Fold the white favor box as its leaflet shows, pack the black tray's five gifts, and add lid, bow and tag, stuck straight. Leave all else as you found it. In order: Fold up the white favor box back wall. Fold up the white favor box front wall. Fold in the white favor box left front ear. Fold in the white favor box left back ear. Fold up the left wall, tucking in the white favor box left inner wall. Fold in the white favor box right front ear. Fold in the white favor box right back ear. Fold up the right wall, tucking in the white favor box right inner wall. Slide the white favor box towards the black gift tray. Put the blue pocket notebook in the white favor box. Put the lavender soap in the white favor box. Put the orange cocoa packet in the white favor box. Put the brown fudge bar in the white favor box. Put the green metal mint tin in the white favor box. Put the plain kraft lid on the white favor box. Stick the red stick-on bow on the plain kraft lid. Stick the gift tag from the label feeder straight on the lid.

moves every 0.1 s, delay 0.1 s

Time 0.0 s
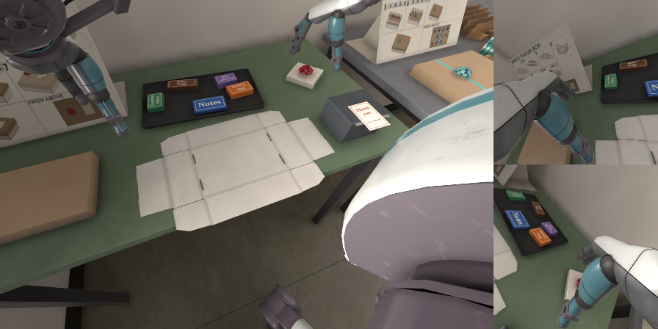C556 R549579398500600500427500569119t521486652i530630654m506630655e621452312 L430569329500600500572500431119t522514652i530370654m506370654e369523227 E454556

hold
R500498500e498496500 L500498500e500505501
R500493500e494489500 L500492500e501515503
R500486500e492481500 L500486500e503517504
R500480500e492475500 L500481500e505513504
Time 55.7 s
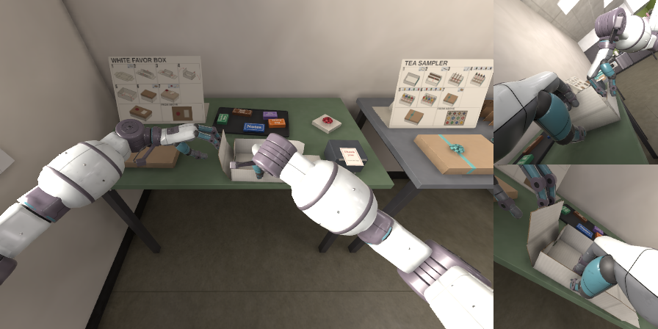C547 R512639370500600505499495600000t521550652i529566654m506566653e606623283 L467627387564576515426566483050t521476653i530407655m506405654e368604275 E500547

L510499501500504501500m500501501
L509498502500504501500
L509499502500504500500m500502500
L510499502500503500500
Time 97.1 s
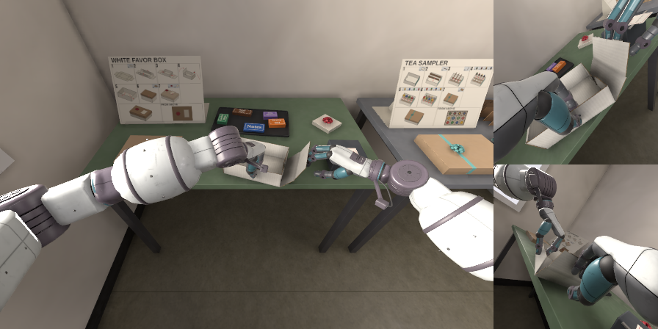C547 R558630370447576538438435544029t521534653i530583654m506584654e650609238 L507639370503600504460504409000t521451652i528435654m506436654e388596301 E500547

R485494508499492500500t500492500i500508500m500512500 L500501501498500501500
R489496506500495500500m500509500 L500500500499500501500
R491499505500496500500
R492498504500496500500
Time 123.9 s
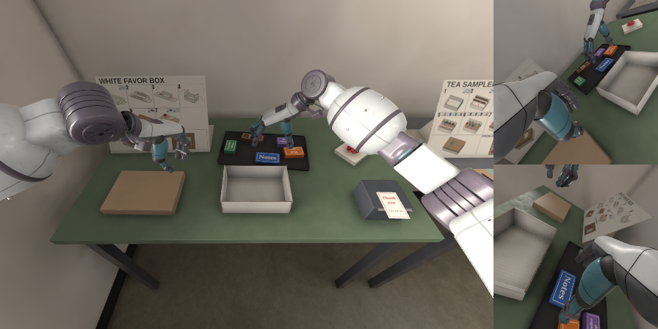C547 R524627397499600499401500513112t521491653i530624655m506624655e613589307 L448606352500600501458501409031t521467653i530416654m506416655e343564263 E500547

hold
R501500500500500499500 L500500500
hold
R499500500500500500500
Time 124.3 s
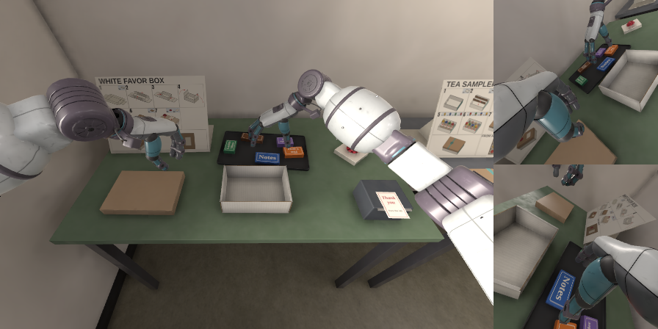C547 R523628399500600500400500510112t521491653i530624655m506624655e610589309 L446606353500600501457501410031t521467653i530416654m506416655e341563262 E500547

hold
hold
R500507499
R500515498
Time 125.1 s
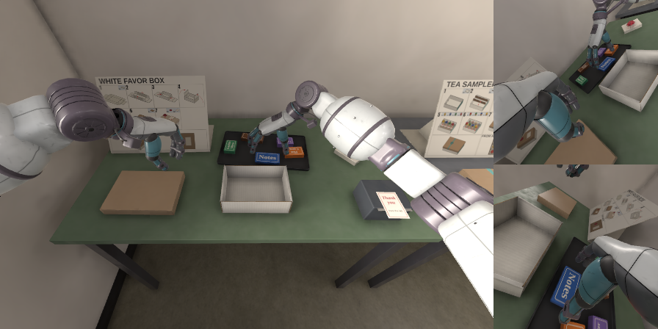C547 R522638398500600500400500510111t521492653i530623655m506624655e609594307 L446606353500600501457501410031t521467653i530416654m506416655e341563262 E500547

R500515499t500504500i500495500m500495500
R500506500t500504500i500499500m500495500
Rt500504500i500501500m500495500
Rt500503500m500495500
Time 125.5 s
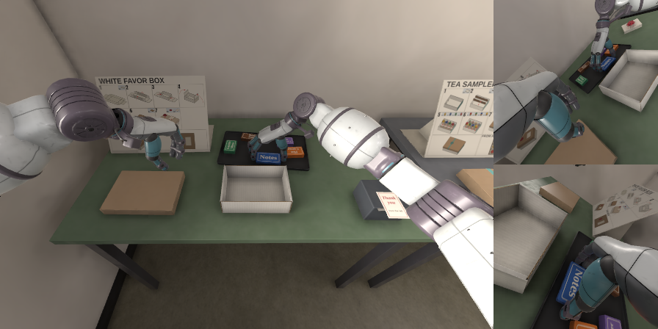C547 R522645398500600500400500510100t521497654i530617655m506618654e608597305 L446606353500600501457501410031t521467653i530416654m506416655e341563262 E500547

Rt500504501i500496501m500498500 L500500500
Rt500519501i499486501m500494500
Rt501533500i499478501m500489500
Rt501537499i499477500m500487499
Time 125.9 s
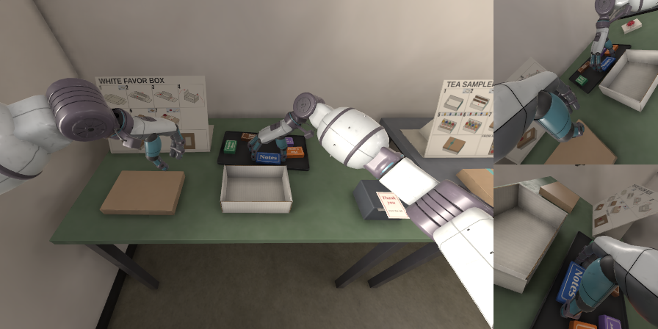C547 R522645398500600500400500510095t521501654i530615655m506616654e608597305 L446606353500600501457501410031t521467653i530416654m506416655e341563262 E500547

Ri500476500m500486499
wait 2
R500494500e503495502
R500485499e505491503
R500472497
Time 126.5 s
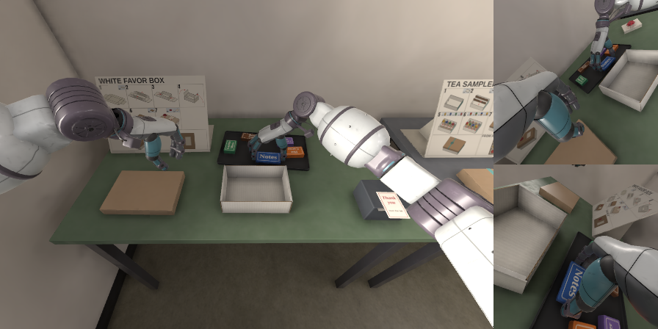C547 R522644397500600500400500510094t521501654i530615655m505616654e609596306 L446605353500600501457501410031t521467653i530416654m506416655e341563261 E500547

R499464491500499500500
R497460479500498500500
R495461465500497500500
R494469452499496500500e525494486
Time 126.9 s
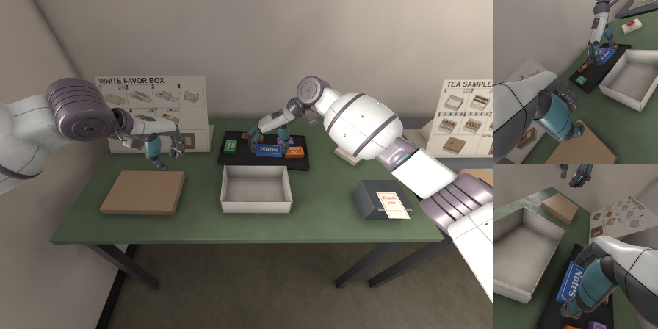C547 R521628391500600501400500508094t521501654i530615655m505616654e613592306 L446606353500600501457501410031t521467653i530416654m506416655e341563261 E500547

R493478442499496500500e527497481
R493491438499495501500e525503478
R493500441499495501500
R494506454498496500500
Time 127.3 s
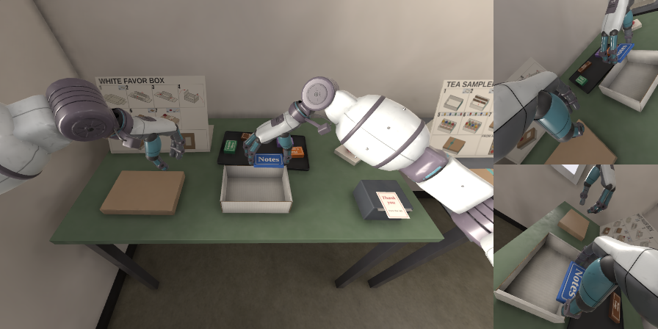C547 R519620366500600502400500501094t521501654i530615655m506616654e625590298 L446606353500600501457501410031t521467653i530416654m506416655e341563262 E500547

R496505471
R498504486
R500501496499499501500
hold
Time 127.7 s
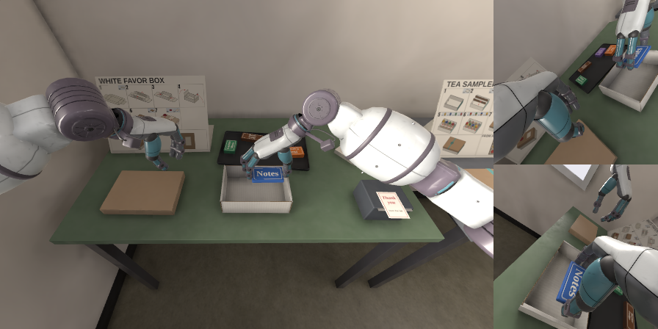C547 R517622355500600501400500499094t521501654i530615655m506616654e629592293 L446605353500600501457501410031t521467653i530416654m506416655e341563261 E500547

hold
R500506500
R499513500
R499523500
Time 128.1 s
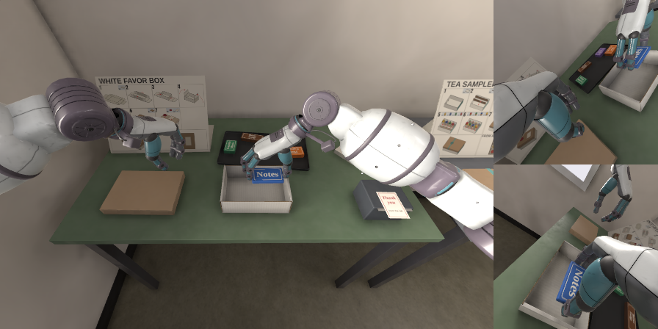C547 R517624355500600500400500498094t521501654i530615655m506616654e629593292 L446605353500600501457501410031t521467653i530416654m506416655e341563262 E500547

R500531501500501500500
R500535501
R500534500500501500500
R500528500e499507494
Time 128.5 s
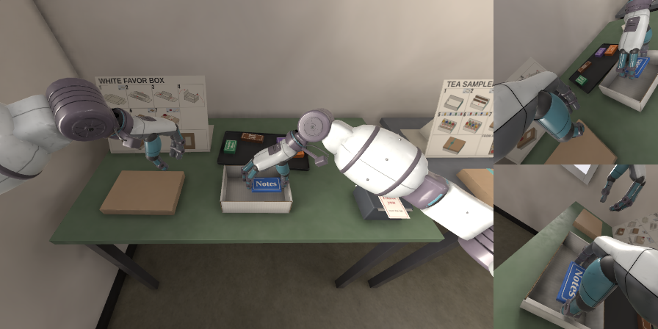C547 R517637355500600500400500499094t521501654i530615655m506616654e628598289 L446605353500600501457501410031t521467653i530416654m506416655e341563261 E500547

R500522500t501527500i499483501m500490500
R500513500t500509501i500494501m500497500
R500507499t500499500i500501500m500501500
hold
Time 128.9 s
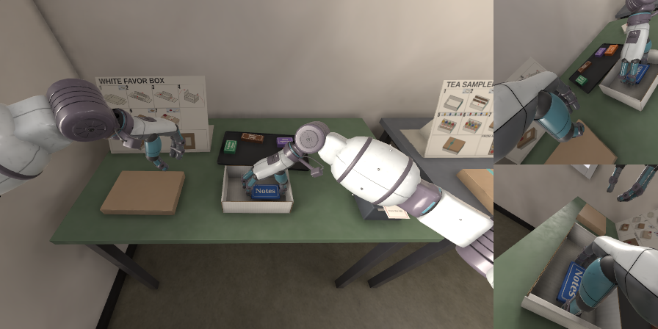C547 R517646355500600500400500500096t521500654i530616655m505616654e628601287 L446606353500600501457501410031t521467653i530416654m506416655e341563261 E500547

Ri500501500m500501500
Rt500500501m500501500
Rt500498500i500502500m500502500
Rm500502500
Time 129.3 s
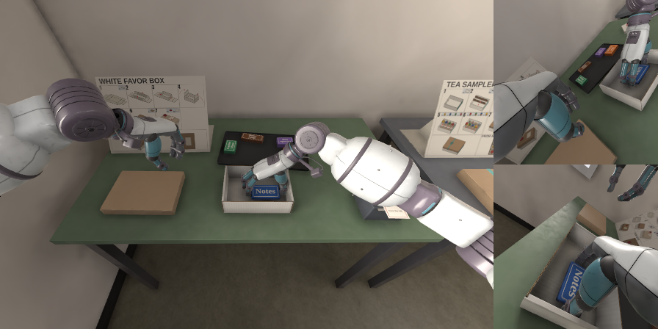C547 R517646355500600500400500500099t521498654i530617655m505618654e628601287 L446606353500600501457501410031t521467653i530416654m506416655e341563262 E500547

Rt500499500
Rt500499500i500501500m500502500
R500499500i500501500
R500494500i500501500
R500486500i500501500
R500474500t500499499
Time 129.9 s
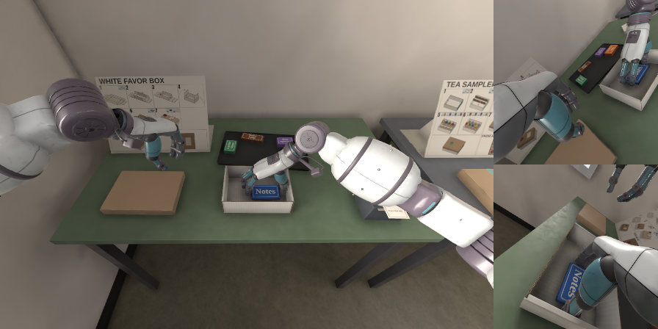C547 R517645355499600500400499500104t521496654i530620655m505621654e628601287 L446606353500600501457501410031t521467653i530416654m506416655e341563261 E500547

R500465502i500499499m500498500
R503462509t500502499i500496499m500495500
R507465517t500505500i500493500m500495500
R513473530t500506500i500494500m500495500
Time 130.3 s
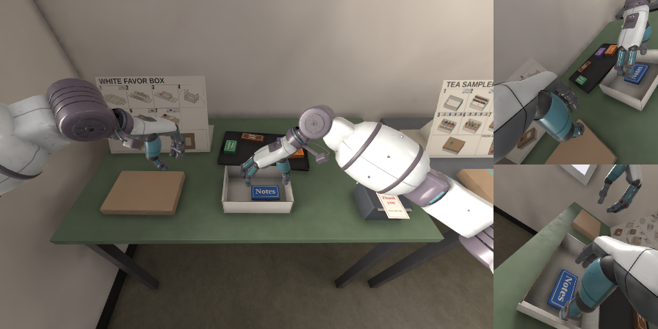C547 R518631357500600500400500500102t521496653i530618654m505619654e628596291 L446606353500600501457501410031t521467653i530416654m506416655e341563262 E500547

R517482541t500506500i500494500m500495500
R521489551t500502500i500499500m500499500e488486520
R523494556t500508500i500494500m500497500e485485522
R524498558t500502500i500499500m500498500e482487523
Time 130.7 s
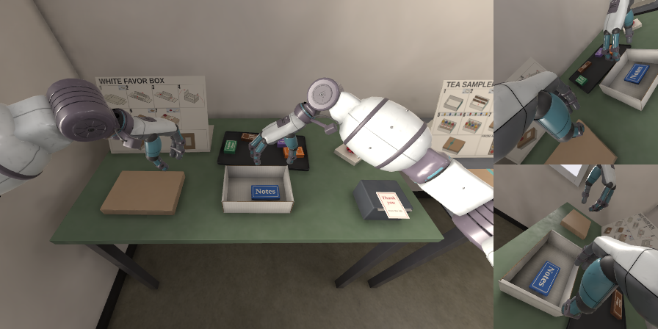C547 R525622374499600500400499500089t521503653i530611654m505613654e625591298 L446606353500600501457501410031t521467653i530416654m506416655e341563262 E500547

R524502558501501499500t500505500i500496500
R524506557t500498500i500502500
R524509556
R522513554t500498500
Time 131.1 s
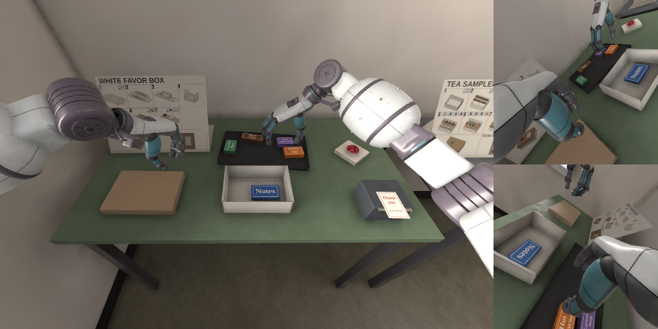C547 R535622399499600499400499500082t521507653i530608654m506611654e615585308 L446605353500600501457501410031t521467653i530416654m506416655e341563262 E500547

R520514550
R515511537
R509507522
R504503510
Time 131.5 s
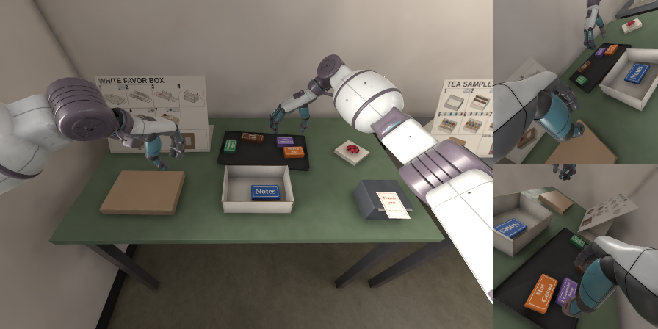C547 R544627420499600499400499500085t521506653i530610654m505611654e600579318 L446605353500600501457501410031t521467653i530416654m506416655e341563261 E500547

R502501503
hold
hold
R498507499
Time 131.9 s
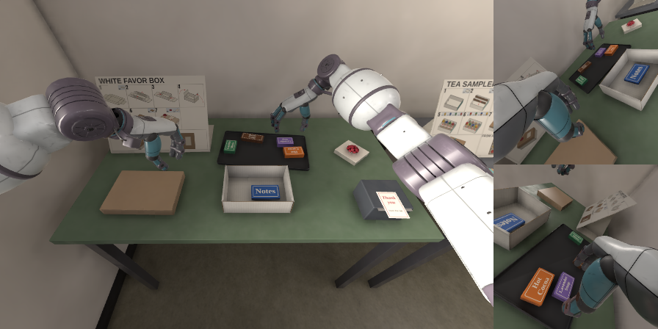C547 R545628423500600500400500500085t521506653i530610654m505611654e598578320 L446605353500600501457501410031t521467653i530416654m506416655e341563262 E500547

R497515499e499503499
R496526498
R497532498t500502500i500497500m500498500
R498533498t500505500i500494500m500495500
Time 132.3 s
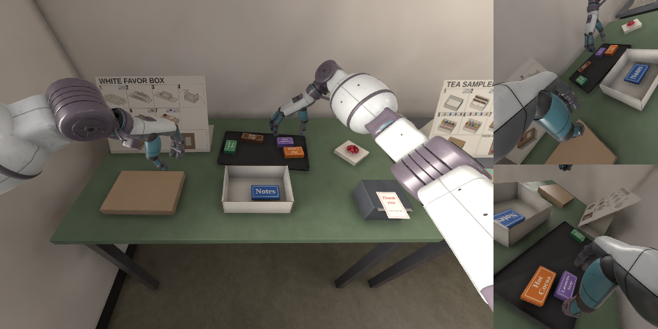C547 R544634422500600500400500500085t521506653i530610654m505611654e597580320 L446606353500600501457501410031t521467653i530416654m506416655e341563262 E500547

R500525500t500505500i500494500m500495500
R500515500t500505500i500494500m500495500
Rt500504500i500494500m500495500
R500500500t500504500i500495500m500495500
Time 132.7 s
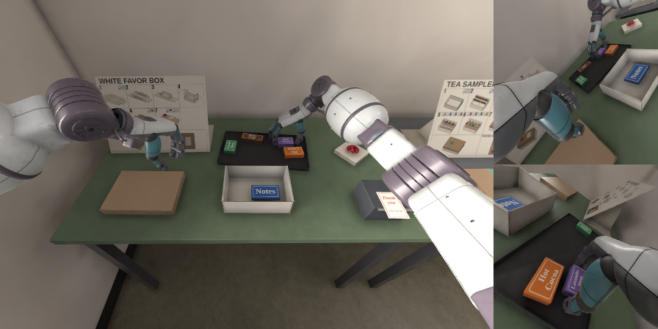C547 R543645422500600500400500500075t521510653i530604654m506606654e594585319 L446606353500600501457501410031t521467653i530416654m506416655e341563261 E500547

Rt500504500i500495500m500495500
Rt500499500i500500501m500495500
Rt500505500i500497500m500499500
Rt501520498i500488499m500495499
Rt502533495i500480497m500491498
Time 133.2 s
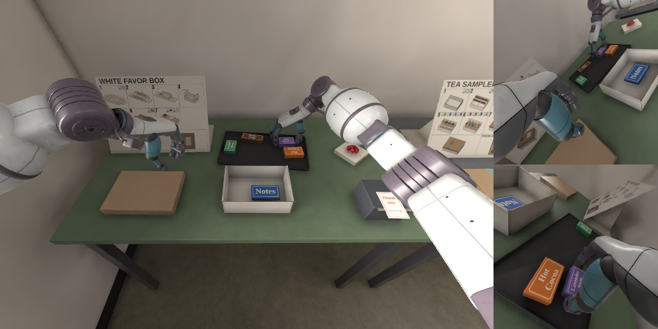C547 R543645422500600500400500500068t521512653i530600655m506600655e594585319 L446606353500600501457501410031t521467653i530416654m506416655e341563262 E500547

Rt502536494i500477496m501489498
Rt502537493i499474495m501486497
hold
hold
R500495500
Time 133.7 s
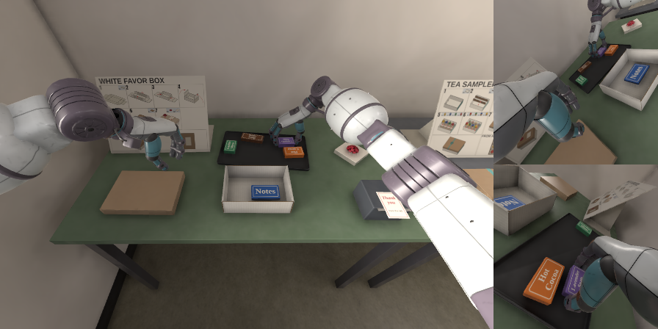C547 R543645422500600500400500500064t521515653i530598655m506600654e594585319 L446606353500600501457501410031t521467653i530416654m506416655e341563262 E500547

R500487500
R498475499500501500500
R495467495500503500500e516492497
R489466485500510500500e530499487
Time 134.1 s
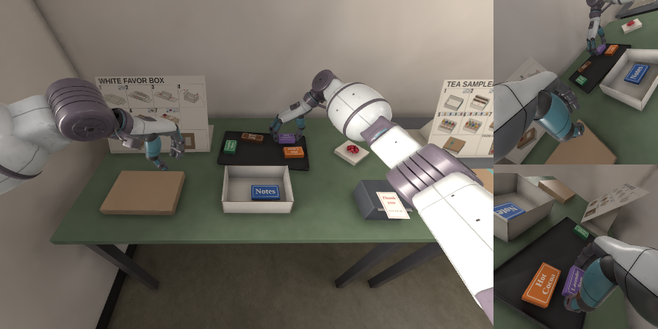C547 R542638421500600500400500502064t521515653i530598655m506600654e596584318 L446606353500600501457501410031t521467653i530416654m506416655e341563261 E500547

R482470474500518500500e539508478
R475477465500524500500e542512471
R469482459500527501500e537515470
R467486456500528502500e529518471
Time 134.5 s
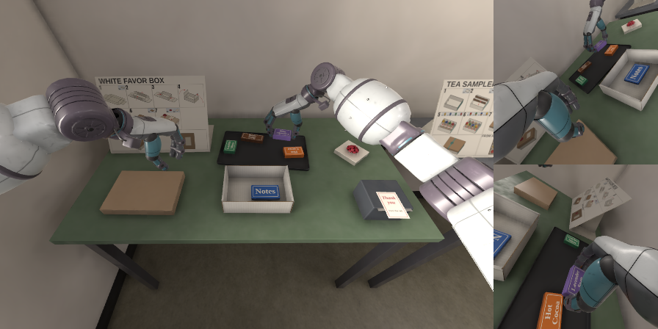C547 R534626409502600500405502530064t521515653i530598655m506600654e611585310 L445606353500600501457501410031t521467653i530416654m506416655e341563261 E500547

R467489456500529501500e521515476
R467490457500529501500
R466493456500530501500
R465497455499530501500
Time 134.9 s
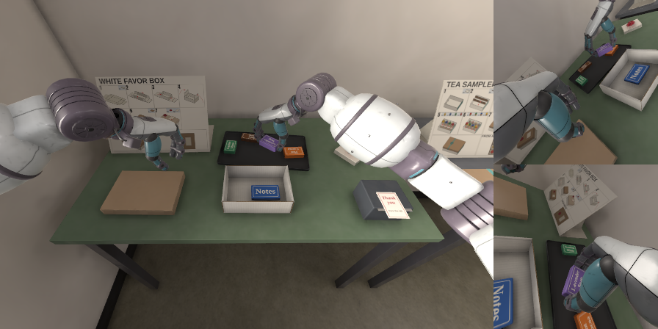C547 R520621390501600501427500568064t521515653i530598655m506600654e621591300 L445606353500600501457501410031t521467653i530416654m506416655e341563261 E500547

R462501452499532500500
R461503450499534500500
R461503450500534500500t504537493
R464505453500531499500
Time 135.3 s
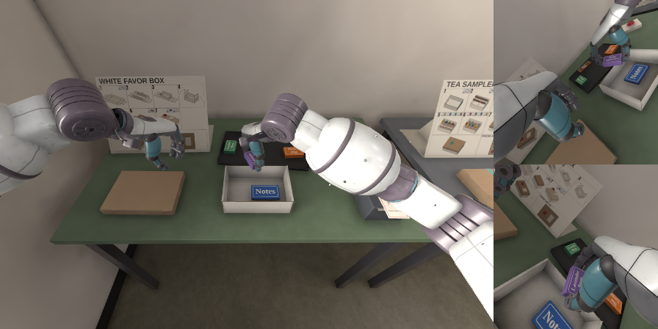C547 R504621369499600500468500595064t521515653i530598655m506600654e615600299 L446606353500600501457501410031t521467653i530416654m506416655e341563262 E500547

R473504465500523498500
R483503479499515498500
R492502491
R497502497499502499500
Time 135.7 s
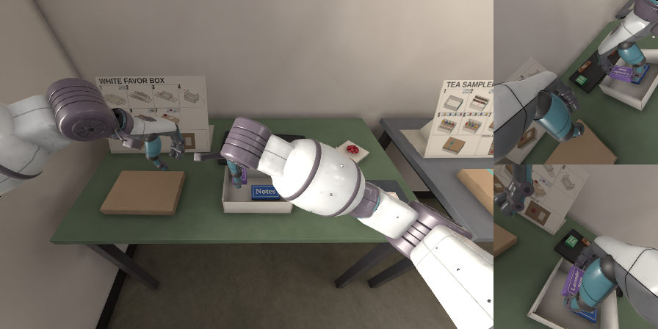C547 R494622355499600501499499600064t522515653i530598655m506600654e600610301 L446606353500600501457501410031t521467653i530416654m506416655e341563262 E500547

R500501500499500499500
hold
R500501500
R499506500e502500500
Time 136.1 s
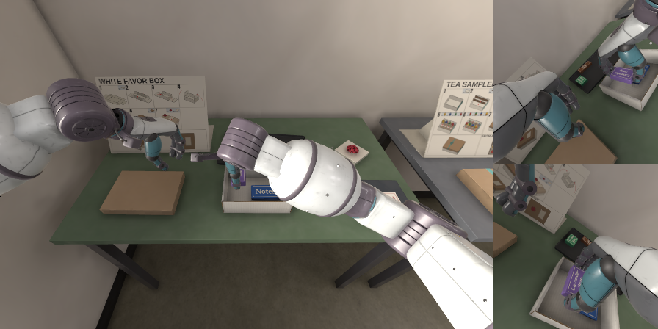C547 R494623355500600500499500600064t522515653i530598655m506600654e598610301 L446606353500600501457501410031t521467653i530416654m506416655e341563262 E500547

R499512499e502502498
R499522498e503507492
R499531497e504512488
R499535497e504513487
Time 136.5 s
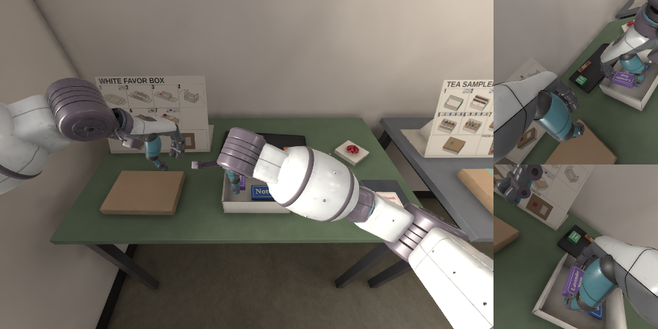C547 R493630354500600500499500600064t522515653i530598655m506600654e599612300 L446606353500600501457501410031t521467653i530416654m506416655e341563261 E500547

R499533498e503512487
R499527499e503509489
R500522499t501528495i500481497m500490498e502507492
R500513499t500510500i500494500m500497500e502504495
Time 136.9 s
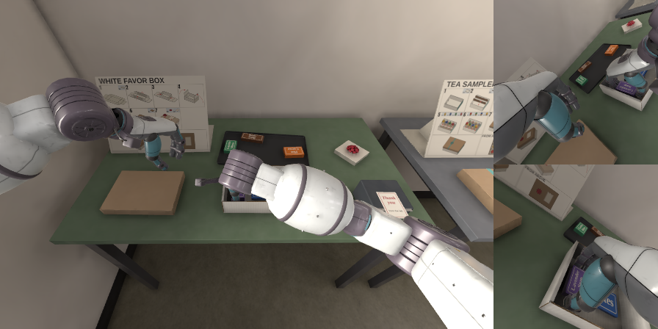C547 R493643354500600500499500600064t522515653i530598655m506600654e600617295 L446605353500600501457501410031t521467653i530416654m506416655e341563261 E500547

R500506500t500499500i500501500m500501500
R500502500
Ri500501500m500501500
Rt501500500i500501500m500501500
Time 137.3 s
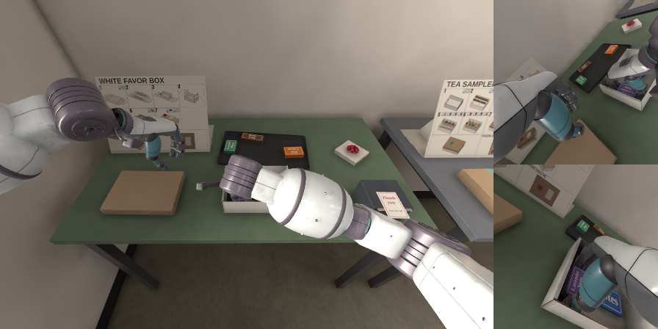C547 R493646354500600500499500600068t522512653i530600655m506601654e600618293 L446606353500600501457501410031t521467653i530416654m506416655e341563262 E500547

Rt500498500i500503500m500503500
Rt500495500i500507500m500507500
Ri500507500m500506500
R500499500t499498500m500503500
R500494500i500501500m500502500
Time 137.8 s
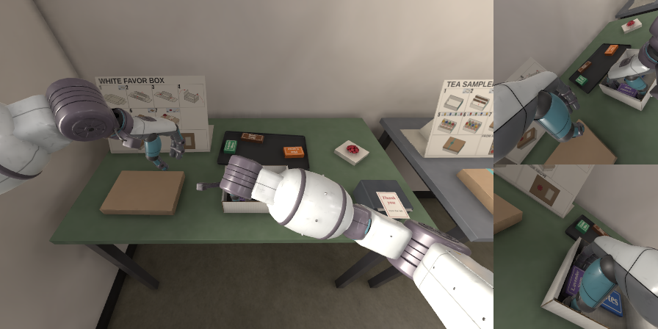C547 R493646354500600500499500600077t522509653i530607655m506606654e600618293 L446606353500600501457501410031t521467653i530416654m506416655e341563261 E500547

R500485500i500499500
R500472500i500501500m500501500
R501463501t500506500i500497500m500497500e497486515
R507461507t501518499i500489500m500493500
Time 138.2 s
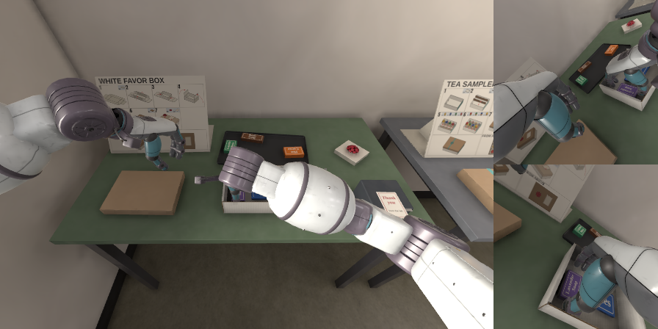C547 R493637354500600500499500600078t521509653i530608655m506608654e600616295 L446605353500600501457501410031t521467653i530416654m506416655e341563261 E500547

R515466514t502530497i500481499m500489499
R526474524t500497500i500501500m500499500
R535482533500499500500t499489500i500504500m500500501e525480501
R543489540t499490501i500502500m500497501e531480497
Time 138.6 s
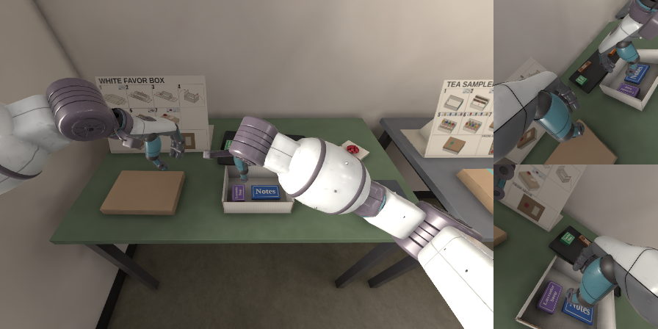C547 R501624361500600500499500600055t522524653i530598655m506601654e603609300 L446605353500600501457501410031t521467653i530416654m506416655e341563261 E500547

R547493543500499500500t500496500i500499500m500499500e530482494
R548498544i500501500e528485492
R548501544500499501500e525486491
R548506543e522489491
